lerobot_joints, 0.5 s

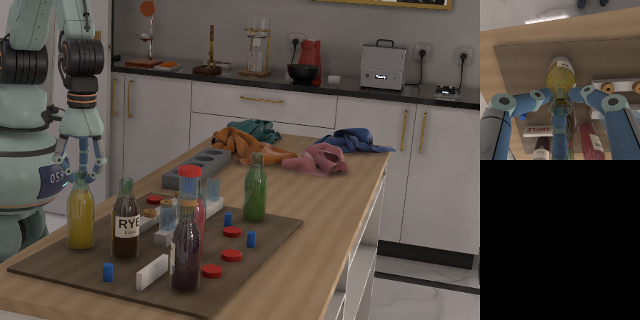R joints 43 27 107 4 43 -98, 349 -327 170, -1 0 -100, 61 79 -1, 23, tips 0 -20 145, 17 11 145, -16 9 145. Torso joints 319. Base. Camera 1070 -1643 604, -26 93 -25, 96 29 6
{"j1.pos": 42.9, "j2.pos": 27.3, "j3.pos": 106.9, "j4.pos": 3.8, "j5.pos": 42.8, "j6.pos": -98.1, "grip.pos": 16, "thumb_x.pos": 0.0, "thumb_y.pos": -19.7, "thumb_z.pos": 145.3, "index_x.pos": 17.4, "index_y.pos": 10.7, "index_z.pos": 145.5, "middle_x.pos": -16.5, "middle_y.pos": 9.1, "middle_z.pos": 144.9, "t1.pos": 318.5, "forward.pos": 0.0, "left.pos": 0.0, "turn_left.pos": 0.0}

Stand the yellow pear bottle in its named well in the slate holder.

{"j1.pos": 40.3, "j2.pos": 22.5, "j3.pos": 110.0, "j4.pos": 3.4, "j5.pos": 44.4, "j6.pos": -95.2, "grip.pos": 6, "thumb_x.pos": 0.0, "thumb_y.pos": 6.8, "thumb_z.pos": 130.3, "index_x.pos": -14.0, "index_y.pos": -9.4, "index_z.pos": 121.5, "middle_x.pos": 14.0, "middle_y.pos": -7.3, "middle_z.pos": 122.9, "t1.pos": 318.6, "forward.pos": 0.0, "left.pos": 0.0, "turn_left.pos": 0.0}
